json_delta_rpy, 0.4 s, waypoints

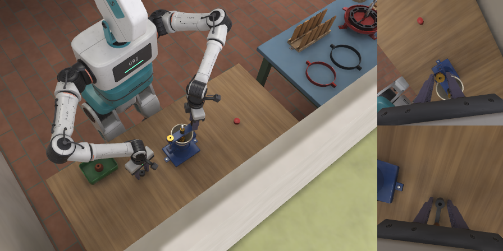R 404 -215 16, 0 0 -100, 3 -100 0, 46. L 450 67 204, 0 0 -100, 85 -52 0, 39. Base. Camera 942 -532 1546, -32 37 -87, 70 71 4

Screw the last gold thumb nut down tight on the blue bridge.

{"right": {"position": {"x": -0.9, "y": -0.2, "z": -0.8}}, "left": {"position": {"x": 0.1, "y": -0.1, "z": -0.4}, "rotation": {"roll": 0.0, "pitch": -0.1, "yaw": 30.1}, "grip": 0.00}}
